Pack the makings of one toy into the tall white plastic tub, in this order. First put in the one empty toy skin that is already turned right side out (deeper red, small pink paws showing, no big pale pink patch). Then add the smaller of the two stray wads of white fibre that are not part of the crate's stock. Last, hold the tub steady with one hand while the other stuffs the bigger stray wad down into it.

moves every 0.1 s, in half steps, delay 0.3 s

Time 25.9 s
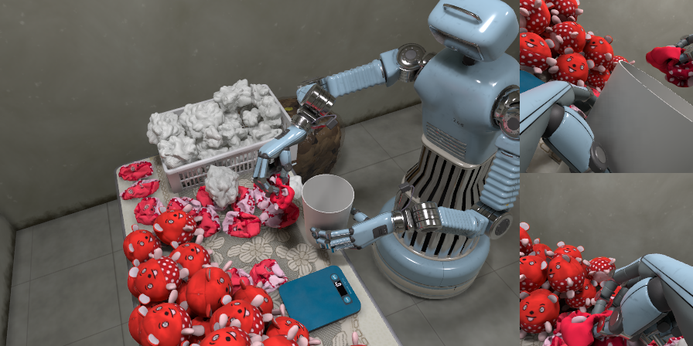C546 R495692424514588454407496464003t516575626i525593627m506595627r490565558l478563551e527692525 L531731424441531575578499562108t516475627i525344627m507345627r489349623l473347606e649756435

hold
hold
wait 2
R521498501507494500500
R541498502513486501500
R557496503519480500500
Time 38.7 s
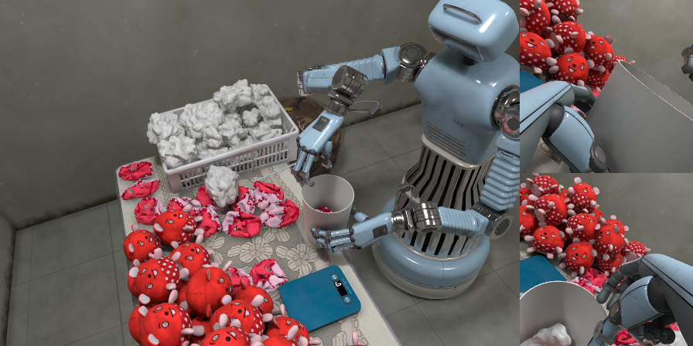C546 R517696439512599493419506442056t516552628i526625628m507625628r491563571l479561562e525683531 L531731424441531575578499562108t517474627i525344626m507346627r489350623l473347606e649756435

R422526555498524522500
R422530555498524522500
R422532552498524522500
R423534550498522522500
R424536551498522522500
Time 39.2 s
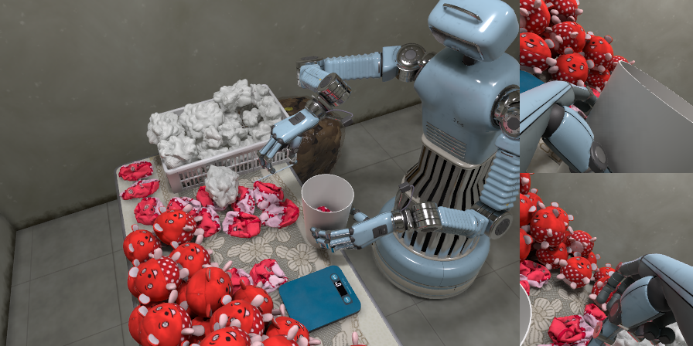C546 R494703455488599489409485462056t516552628i526625628m507625628r491563571l479561562e526687547 L531731424441531575578499562108t516475627i525344627m507346628r489350623l473347606e649756435

R429536547499522521500e508518524
R435534542500520519500e506516516
R450526534501516517500e505516510
R465520525500512512500
R483510513500506507500
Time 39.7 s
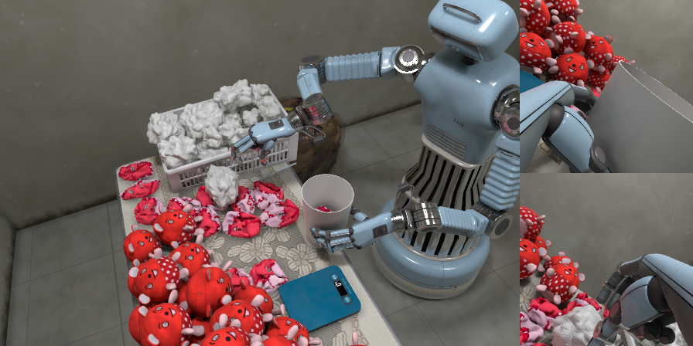C546 R472712469467594492408466481056t516552628i526625628m507625628r491563571l479561562e529693555 L531731424441531575578499562108t516475627i525344627m507346628r489350623l473347606e649756435

R494504501501502503500
R500500500
hold
hold
Rt500496500i500507500m500503500r500500502
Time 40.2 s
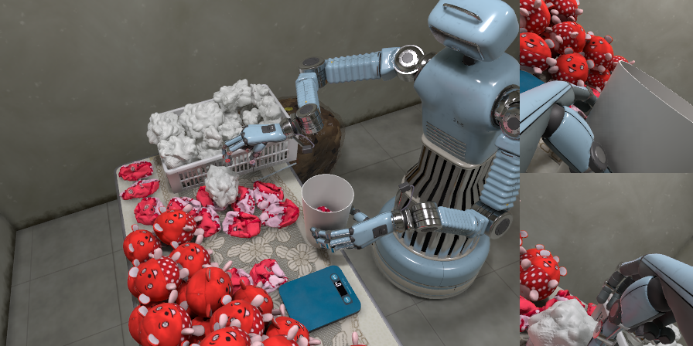C546 R467715472461592494409461486056t516552628i526625628m507625628r491563571l479561562e529695556 L531731424441531575578499562108t516475627i525344627m507346628r489350623l473347606e649756435

Rt500482499i500521498m500514499r499505517l502499507
Rt501472497i499535494m500526498r497531544l501510535
Rt501464492i499535491m500531494r496578547l496552553
Ri499523492m500524495r498593525l488594528
Rt500484494m500519493r501568499l491591492
Rm500511495r502530491l497554475 Lt501493501i499505502r500502501
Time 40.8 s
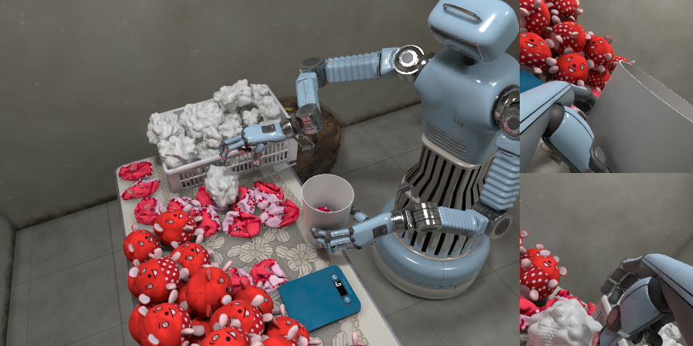C546 R467715472461592494409461486108t517525625i525660623m507651626r488595618l480573602e529695556 L531731424441531575578499562108t516475627i525344627m507346628r489350623l473347606e649756435

Ri500501499m500506496r501515492l502517486
R498502499l502504496
R486516496l500503497
R471534493
R458550495
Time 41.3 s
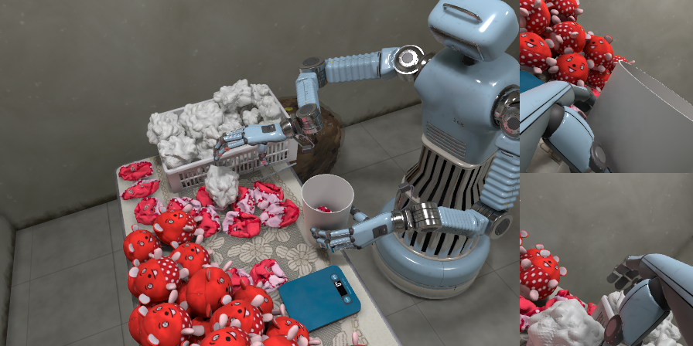C546 R467715472461592494409461486108t516510619i525670618m507670618r489669614l472665593e529695556 L531731424441531575578499562108t516474627i525344627m506346628r489350623l473347606e649756435

R452560493l500501499
R453562492
R458558492e501522479
R461550494
R467542496
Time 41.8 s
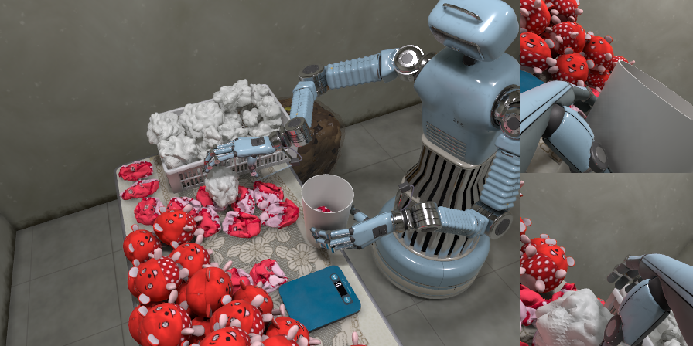C546 R456729470462592495409461486108t516509619i525670618m507670618r488671613l472667591e530701551 L531731424441531575578499562108t516474627i525344627m506346628r489350623l473347606e649756435

R476534497
R482524498
R491512499
hold
hold
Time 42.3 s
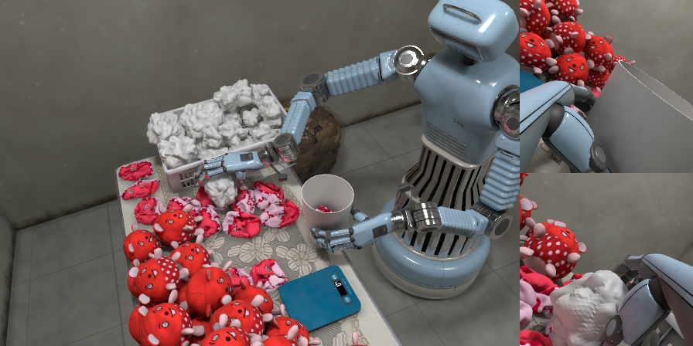C546 R447740468462592495409461486108t516509619i525670618m507670618r488671613l472667591e530706546 L531731424441531575578499562108t516474627i525344627m506346628r489350623l473347606e649756435

R502500501t500505503i500494504m500494504r500494504l500495506
Rt500510507i500488508m500488508r500488508l500490510
R499500502t500511507i500489508m500488508r500488508l500490510
R499500502t500514504i500489506m500488506r500488505l501492508
Rt499509500i500488503m500488503r500488502l501487506
Ri500488501m500488501r500488501l501483504
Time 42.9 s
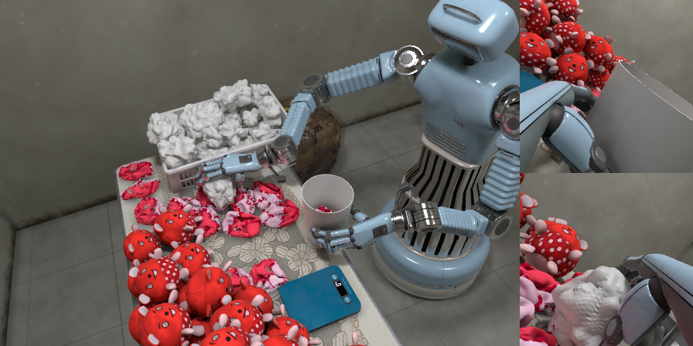C546 R447740469461592494409461486108t517518625i525662624m507662624r489662619l472659599e530706546 L531731424441531575578499562108t516474627i525344627m506346628r489350623l473347606e649756435

R500500500t500503500i500488500m500488500r500487500l500492501
Rt500504501i500489500m500489500r500488500l499495499
Rt500510501i500488500m500489500r500489500l500496499
R503500499t500513500i500495500m500495500r500494500
Ri500496500m500496500l500498500
